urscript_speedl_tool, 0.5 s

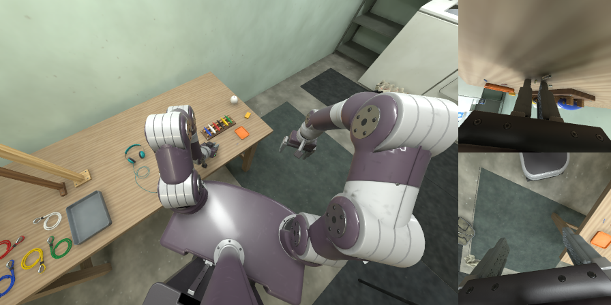R 287 612 316, 0 100 0, -94 0 34, 94. L -85 837 481, 36 64 68, -89 1 46, 15. Camera 855, 0 89 46, 100 0 0

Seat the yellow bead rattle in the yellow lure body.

speedl(in_tool([0.002, 0.000, 0.000, 0.00, 0.00, 0.00]), a=5) # right
rq_move(0) # right
speedl(in_tool([0.000, 0.000, -0.001, 0.00, 0.00, 0.00]), a=5) # left
rq_move(254) # left
